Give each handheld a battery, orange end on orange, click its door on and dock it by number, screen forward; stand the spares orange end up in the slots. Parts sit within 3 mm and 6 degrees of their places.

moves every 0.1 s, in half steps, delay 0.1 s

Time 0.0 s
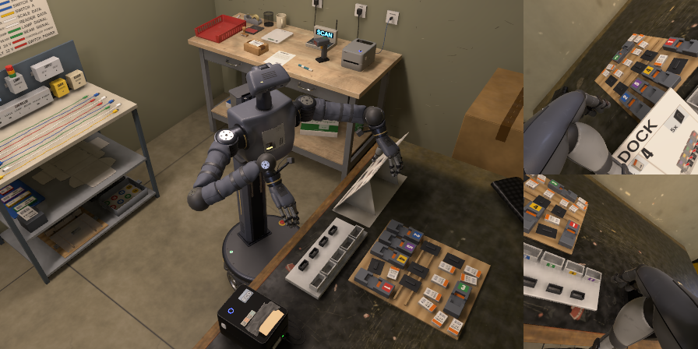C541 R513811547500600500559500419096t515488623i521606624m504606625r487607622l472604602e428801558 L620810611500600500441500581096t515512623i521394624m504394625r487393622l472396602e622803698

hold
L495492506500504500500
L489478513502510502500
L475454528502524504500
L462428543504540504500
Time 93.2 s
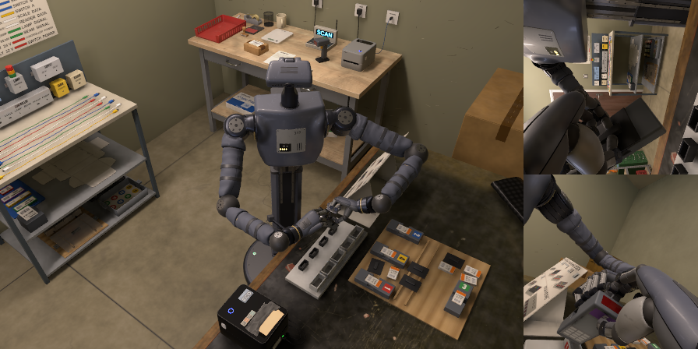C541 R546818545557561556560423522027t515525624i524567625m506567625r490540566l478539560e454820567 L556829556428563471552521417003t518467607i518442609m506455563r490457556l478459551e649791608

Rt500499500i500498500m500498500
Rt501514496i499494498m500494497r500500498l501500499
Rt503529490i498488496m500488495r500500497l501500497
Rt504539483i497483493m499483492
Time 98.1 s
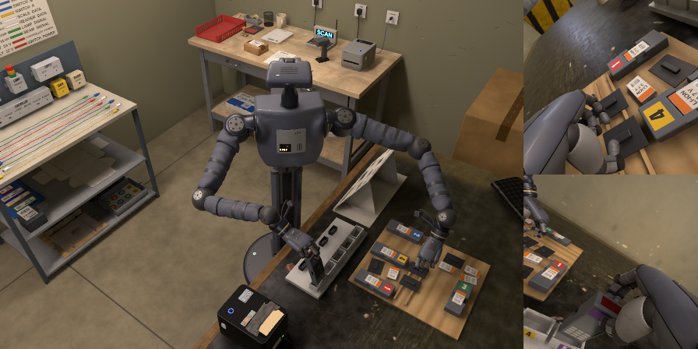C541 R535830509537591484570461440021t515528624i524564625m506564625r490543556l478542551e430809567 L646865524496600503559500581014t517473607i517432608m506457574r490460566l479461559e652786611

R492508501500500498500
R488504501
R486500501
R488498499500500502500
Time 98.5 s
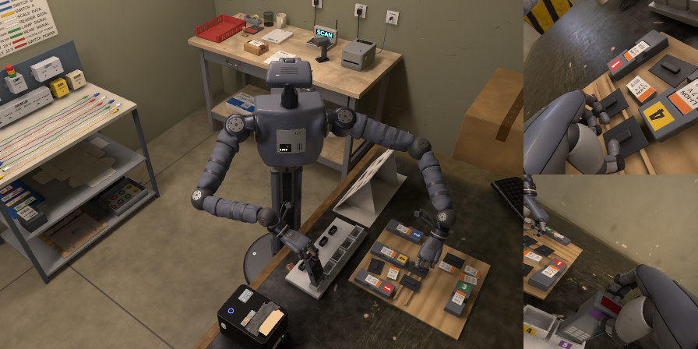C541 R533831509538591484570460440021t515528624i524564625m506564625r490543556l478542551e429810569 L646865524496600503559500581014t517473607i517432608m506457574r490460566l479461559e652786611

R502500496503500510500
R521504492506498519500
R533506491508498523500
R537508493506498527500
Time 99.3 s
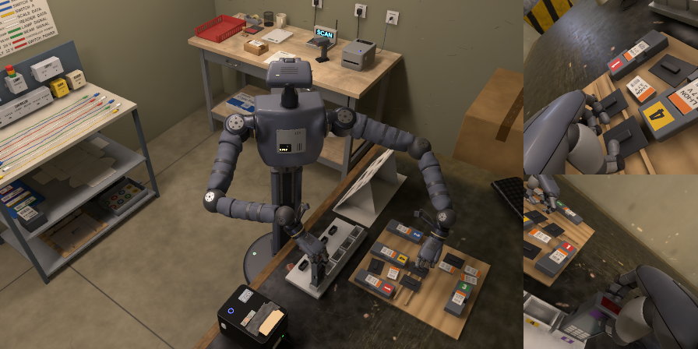C541 R542835507514598490578483440021t515528624i524564625m506564625r490543556l478542551e443804559 L646865524496600503559500581014t517473607i517432608m506457574r490460566l479461559e652786611

Rt506537484i496481493
R498496500500500500500
hold
hold
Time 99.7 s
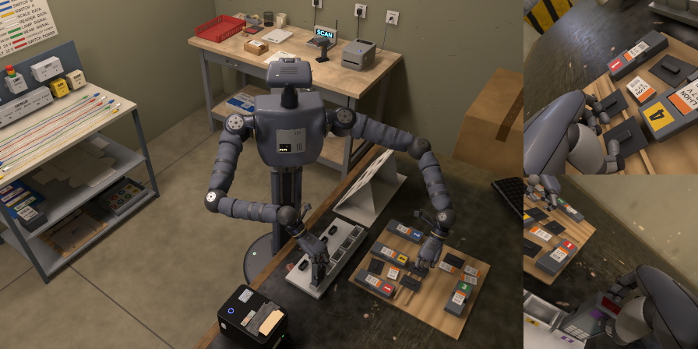C541 R542835507513599491578484440021t515528624i522564625m506564625r490543556l478542551e444804559 L646865524496600503559500581014t517473607i517432608m506457574r490460566l479461559e652786611

R502496502
hold
R500500502t505533487i499483494m500485493 L500502500
R500508500t504530489i499485495m500486494 L500510500
R500514500t502516496i499492498m500493497 L500520502
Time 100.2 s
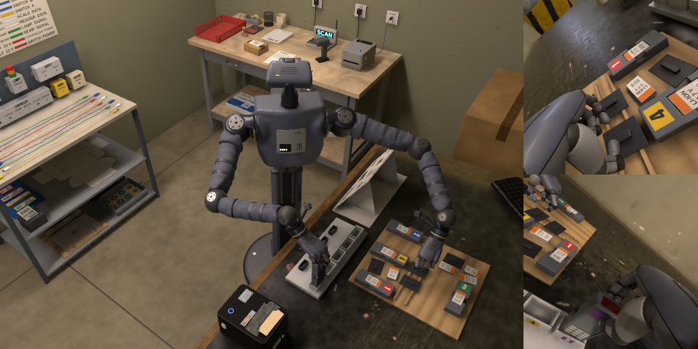C541 R542835507513599491578484440021t515528624i522564625m506564625r490543556l478542551e444804558 L646865524496600503559500581014t517473607i517432608m506457574r490460566l479461559e652786611

R502516500t500501500i499500500m499500500 L500530500
R502512502t500499500i499502500m499501500 L500532500
Rt500498500i499503500m500503500 L498530500
Rt500497500i500504500m500504500 L500522500t500495500i500505500
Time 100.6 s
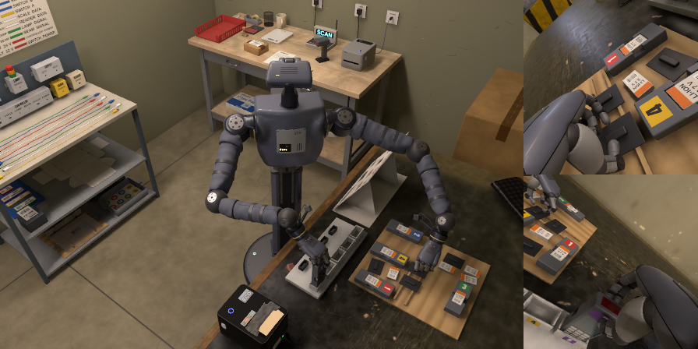C541 R543837507513599490578483440025t515526625i522565625m506565625r490543556l478542551e445805559 L646871524496600503559500581014t517473607i517432608m506457574r490460566l479461559e651789610

Rt500493499i500507500m500508500r500499502l500499501 L498516500
R500496500t500492500i501507500m500508500r501497503l501498505 L500510500i501506500
R500486500t500495500i501505500r500499505l500499503 Li501506499
R500470504500496496500t500497500i501505500m501504500r500499503l501499505e492482495 Li501506500
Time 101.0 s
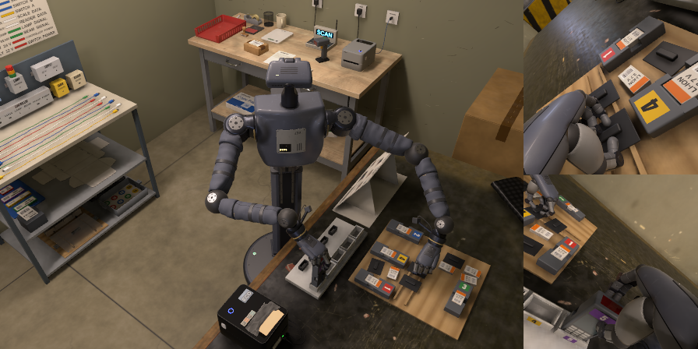C541 R542838507513599491578484440038t515519624i522572625m506573625r490542558l478541553e445805559 L646874524496600503559500581007t517469607i518437608m506457574r490460566l479461559e650791609

R497452512501488492500r500501505l501499504 Lt500499500i500505500
R494442526503476484500 Li500501500
R490442543506460474500m500501500l500499502 Lt501497498i501503498r500500499
R489448557507446465500r500500502 Lt501492495i501507495m500500497r500500497l500500498
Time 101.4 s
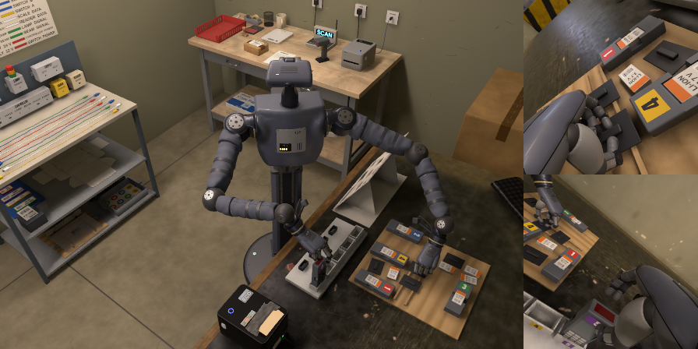C541 R542829510520598493582479447045t515517624i523577625m507577625r490541563l479539558e441802559 L646874524496600503559500581004t517468607i518442608m506457574r490460566l479461559e649791608

R488454565508436459500l500500501 Lt501489494i502511494l501500497
R488464563506436456500r500499501 Lt501491495i502510494m500500497r500500497
R491474557506440458500r500499501 Lt501489495i503512494m500500497r500500497l501499497
R494484546507452466500 Lm500500497r500500497
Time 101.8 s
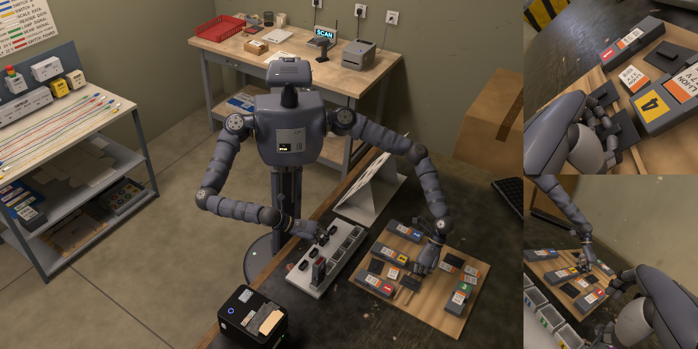C541 R541819524545589511589457483046t515516624i523577625m506577625r490541565l478539559e435806563 L646874524496600503559500581003t518467606i518442608m506457571r490460563l479461557e649791608

R497492532506468476500 Lm500500497r500500497l500500498
R498498518503482486500 Lt501489494i496511493m500500497r500499497l500500498
hold
R500500502 Lt503489494m500500497r500499498l500499498
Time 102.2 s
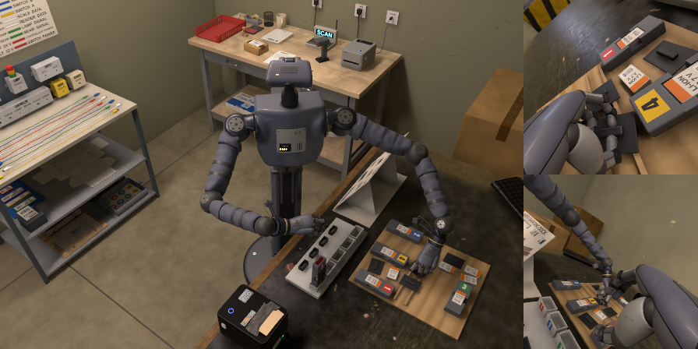C541 R540816531556579527581442503046t515516624i523577625m506577625r490540566l478539559e438813566 L646874524496600503559500581002t517466606i524443608m506457567r490460559l479460554e650791608

hold
hold
R500500500500498500500 Lm500499499r500499499l500499499
L500498500t501490495i502511494
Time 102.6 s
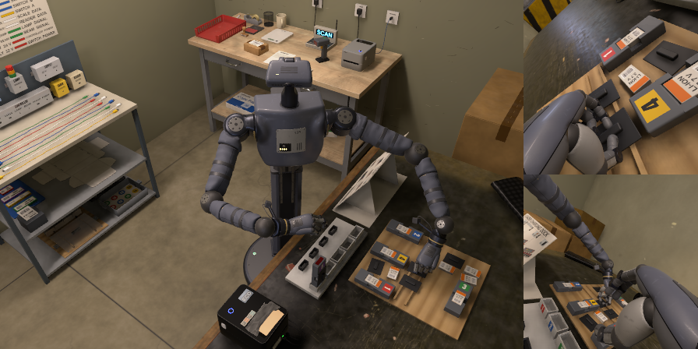C541 R540816531556578527581441503046t515516624i523577625m506577625r490540566l478539559e438813566 L646874524496600503559500581002t518467607i518442608m506457564r490459557l479460552e650791608

L498490500t501492496i502509495m500499499l500499499
L496478502t500494497i501508496m500499499r499499499
L482460504500502500500i501507496
L463446509t500495497r500499499
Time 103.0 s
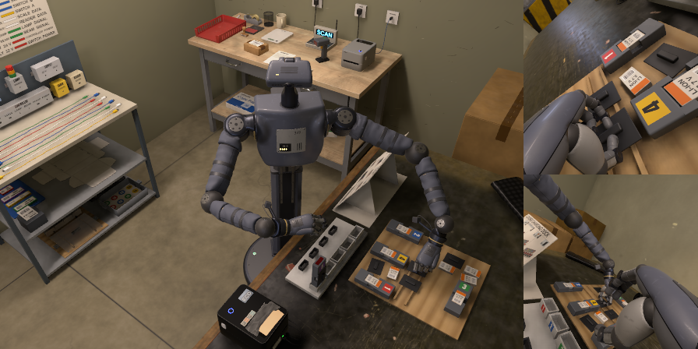C541 R540816531556578528581441504046t515516624i523577625m506577625r490540566l478539559e439813566 L645872524496600503559500581003t518467607i519442608m506455563r490458556l478458551e650790609

L434444516500504502500t500496498i501506497
L410450522500504502500
L400464523498504502500e512470521
L404476523498504502500t500497498i501505497
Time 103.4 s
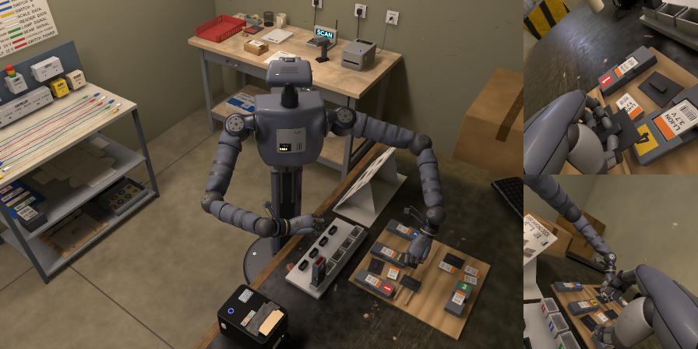C541 R540816531556578528581441504046t515516624i523577625m506577625r490540566l478539559e439813566 L633861527495600503561501579004t518467607i518442608m506455563r490457556l478458551e654783615

R500500500 L428488518500504502500
L455496510m500500501r499500500
L480500504500502502500
hold
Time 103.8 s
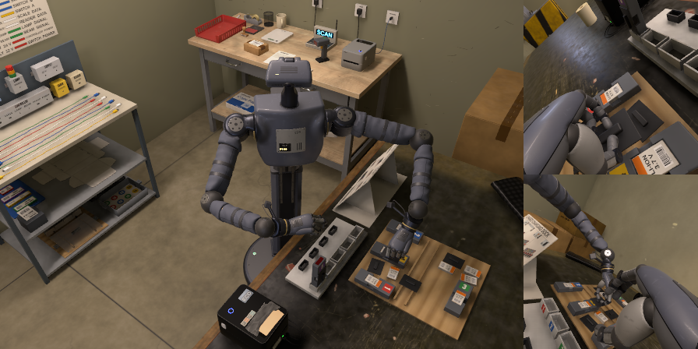C541 R540816532556578528581441504046t515516624i523577625m506577625r490540566l478539559e439813566 L617858530495600502563502578004t518467607i518442608m506455563r490457556l478458551e655780617

Lr500500501l501500501
hold
L500500502
L501506508m500500501
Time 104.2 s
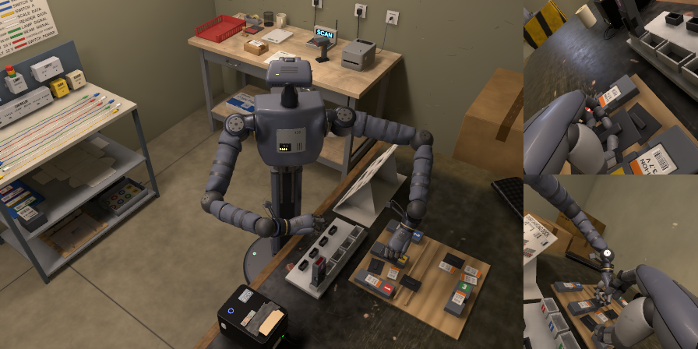C541 R540816532556578528581441504046t515516624i523577625m506577625r490540566l478539559e439813566 L616858530494600502563502577004t518467607i518442608m506455563r490458557l479458552e655780617

L505512516
L509520531
L511526539500500502500
L512530543
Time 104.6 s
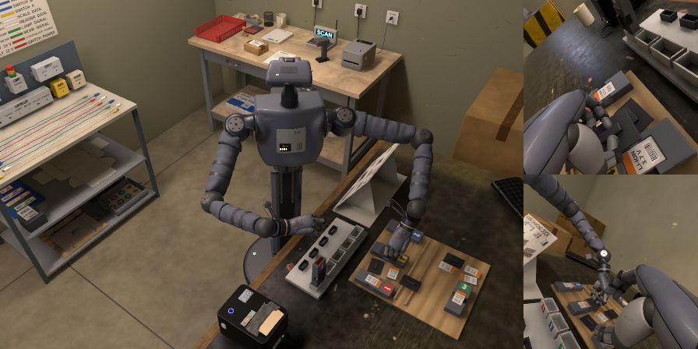C541 R540816531556578528581441504046t515516624i523577625m506577625r490540566l478539559e439813566 L617862535494600502563502577004t518467607i518442608m506455564r490458557l479458552e655780620

L510530541
L509528533502502500500
L504524520
L501518510
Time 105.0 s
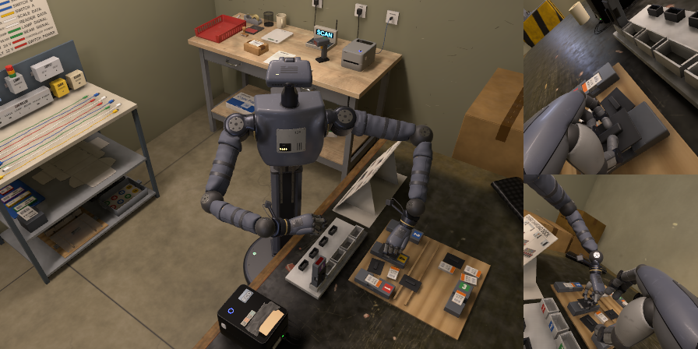C541 R540816532556578528581441504046t515516624i523577625m506577625r490540566l478539559e439813566 L619868543493600502564503577004t518467607i518442608m506455564r490458557l479458552e656780624

L500512504
L500506500
hold
hold
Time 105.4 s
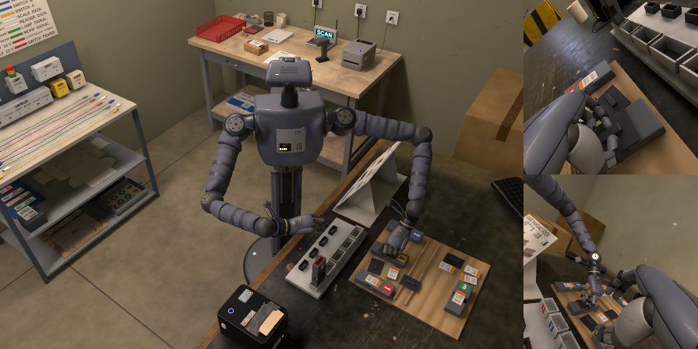C541 R540816532556578528581441504046t515516624i523577625m506577625r490540566l478539559e439813566 L619870544493600502564503577004t518467606i518442608m506455564r490458557l479458552e656781624

hold
L500508500t499498499
L500516500
L500520500
L500524500
hold
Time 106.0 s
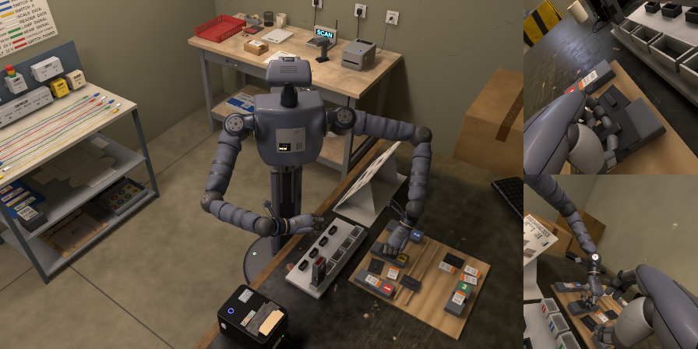C541 R540816532556578528581441504046t515516624i523577625m506577625r490540566l478539559e439813566 L620870544493600502564503577004t518467606i518442607m506455564r490458557l479458552e656781624

L500522498t500497499i501505499
hold
hold
R502496504502492496500 Lt499495499i501507498r500500501l500501501
R499488514503482488500 Lt500490496i502511495m500501501
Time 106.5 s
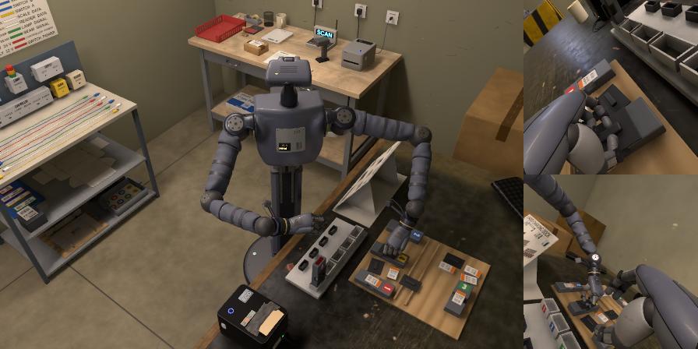C541 R540815532556578528581441505046t515516624i523577625m506577625r490540566l478539559e439813566 L620870544493600502564503577004t519467605i519442607m506455564r490458557l479458552e656782624

R500484526504468480500 L498514500t501484492i503516491
R499480534504458474500 L498502500i503517491m500500499r500500499l500500499
R499484530504462476500 L496478500500502502500r500499498l500499499
R500490524504474482500 L494450501498504502500m500499498
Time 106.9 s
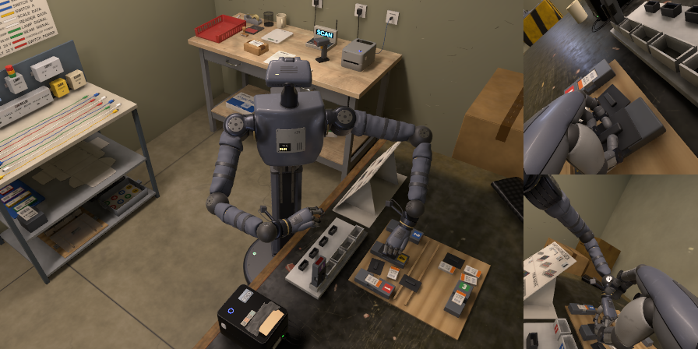C541 R539811539558568544567429521046t515516624i523577625m506577625r490540566l478539559e444815566 L620870544493600503564502577003t519467606i518442608m506456564r490458557l478459552e656781624

R499494516503486490500 L482428504490514503500
L465424511484524503500
L451432514478536504500
R500500500 L440440515473546506500t501483490i504516489l500500499
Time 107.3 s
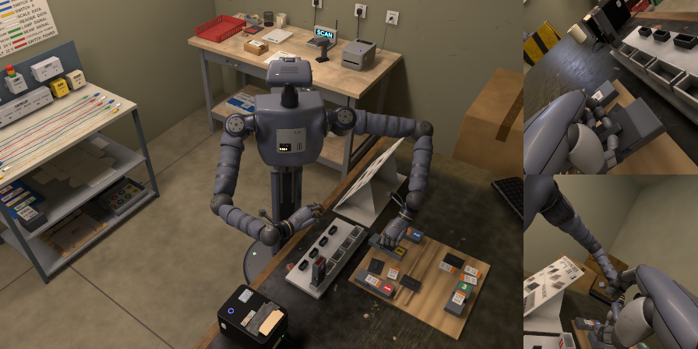C541 R539810542558564550561425526046t515516624i523577625m506577625r490540566l478539559e448816566 L614856545492600495573510567003t519467607i518443609m506455563r490457556l478458552e657777629

L436450516469552507500
L434456518467554507500
L432460518467554507500
L432462518467554507500
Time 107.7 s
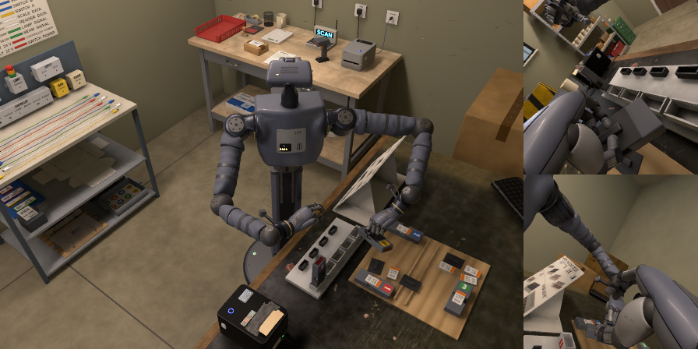C541 R539810542558564550561425525046t515516624i523577625m506577625r490540566l478539559e448816566 L601846547482596477592525531003t519467607i518443609m506455563r490457556l478458551e658775631

L432464516467554507500
L434468514467552507500e496510476
L434470516469554507500e495512469
L434468514467554507500e493516465
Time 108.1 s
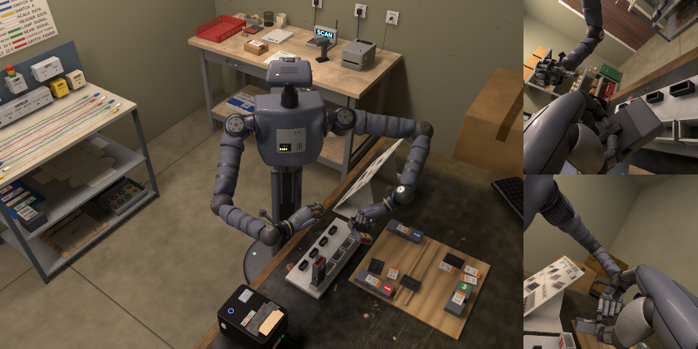C541 R539810542558564550561425525046t515516624i523577625m506577625r490540566l478539559e448816565 L586838550466587465594532487003t519467607i518443609m506455563r490457556l478458551e657777628

L434470514467554507500e491520463
L434472514467552507500e488520457
L434478514469552507500
L434482514469552507500
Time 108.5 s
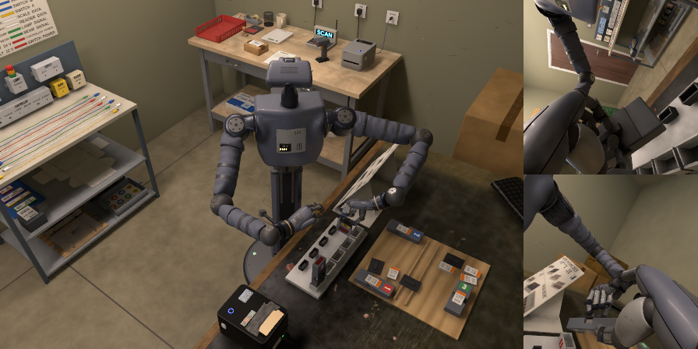C541 R539810542558564550561425526046t515516624i523577625m506577625r490540566l478539559e448816565 L571832553447576462579527445003t519467607i518443609m506455563r490457556l478458551e655781620

L441486511471548505500
L449490509473542506500
L463494507482530504500
L477496506490518503500
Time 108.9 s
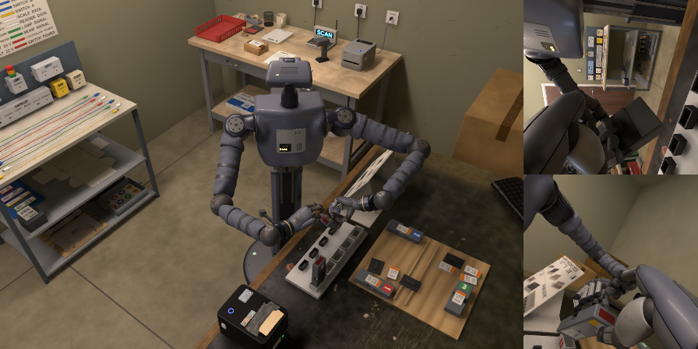C541 R539810542558564550561425525046t515516624i523577625m506577625r490540566l478539559e448817565 L558829556432566468554516418003t519467607i518443609m506455563r490457556l478458551e651787610

L490498503494510501500
hold
hold
R506506503502498498500
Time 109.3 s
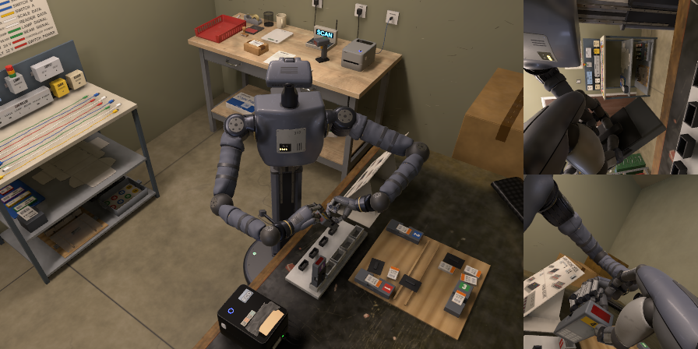C541 R539810542558564550561425525046t515516624i523577625m506577625r490540566l478539559e448817565 L556829556430565470549513414003t519467607i518443609m506455563r490457556l478458551e650788606

R512514505506496499500
R519524508508492499500
R523528510508492497500
R523524514506494497500
